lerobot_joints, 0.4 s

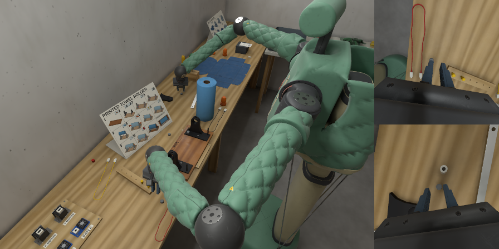R joints 91 40 -123 87 -111 66 -62, 870 -361 55, 18 -33 -93, -87 -49 0, 32. L joints 98 82 -124 122 69 -74 -45, 553 532 122, 0 17 -99, 100 0 0, 17. Torso joints 848. Base. Camera 146 1041 1098, 32 -67 -67, -90 -43 -1
{"right_j1.pos": 90.7, "right_j2.pos": 40.4, "right_j3.pos": -123.3, "right_j4.pos": 86.9, "right_j5.pos": -110.7, "right_j6.pos": 65.5, "right_j7.pos": -62.1, "right_grip.pos": 29, "left_j1.pos": 98.2, "left_j2.pos": 81.9, "left_j3.pos": -124.2, "left_j4.pos": 121.5, "left_j5.pos": 68.7, "left_j6.pos": -73.8, "left_j7.pos": -45.1, "left_grip.pos": 16, "t1.pos": 847.9, "forward.pos": 0.0, "left.pos": 0.0, "turn_left.pos": 0.0}

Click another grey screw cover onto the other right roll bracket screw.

{"right_j1.pos": 89.4, "right_j2.pos": 40.0, "right_j3.pos": -124.3, "right_j4.pos": 85.6, "right_j5.pos": -111.6, "right_j6.pos": 63.2, "right_j7.pos": -61.5, "right_grip.pos": 29, "left_j1.pos": 98.1, "left_j2.pos": 81.8, "left_j3.pos": -124.2, "left_j4.pos": 121.4, "left_j5.pos": 68.6, "left_j6.pos": -73.6, "left_j7.pos": -45.0, "left_grip.pos": 16, "t1.pos": 849.8, "forward.pos": 0.0, "left.pos": 0.0, "turn_left.pos": 0.0}
